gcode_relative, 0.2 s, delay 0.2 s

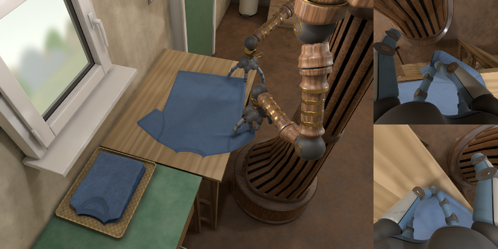R 325 -309 827, 1 0 -100, -5 100 0, 0, tips 0 -8 179, 116 0 177, 0 11 179, -116 0 177. L 213 104 836, 0 0 -100, -59 81 0, 0, tips 0 8 180, 115 0 177, -1 -10 180, -116 0 177. Base. Camera 184 1173 2135, 24 -59 -77, -95 -31 -6

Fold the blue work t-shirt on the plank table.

T1 G91 G1 X2.1 Y0.1 Z-0.8
T2 G91 G1 X2.1 Y0.0 Z-0.5
M100 (base) -1.3 0.0 -0.1
